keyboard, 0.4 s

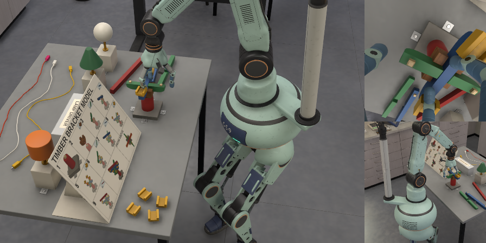R -107 1075 1380, -2 100 1, -98 -2 20, 80, tips 0 -63 147, 33 27 147, -30 25 146. Base. Camera 1225, 0 68 73, 100 1 0

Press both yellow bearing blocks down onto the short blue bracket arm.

> z62 thumb 0 1 0 index 13 7 -6 middle -15 8 -6
